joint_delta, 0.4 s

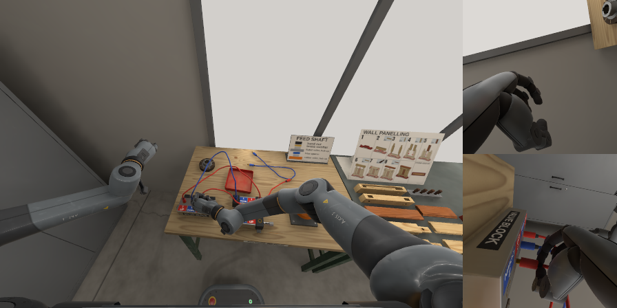R joints 59 14 -118 61 -71 -47 98, 513 151 84, 88 24 -41, -14 95 28, 0, tips 17 36 107, 25 53 108, 6 44 71, -13 40 64. L joints 22 85 -58 114 -32 -50 55, 597 380 320, 62 69 -39, -78 59 -19, 14, tips 18 -25 108, 26 -68 109, 6 -44 75, -13 -40 67. Torso joints 815. Base. Camera 131 0 772, 70 0 -71, 0 -100 0

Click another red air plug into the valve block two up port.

R490488494473488500518501t502510496i499490494m500500495r500500495 L502498500497501502499501t500500500i500500500m500500500r500500499 B500500500
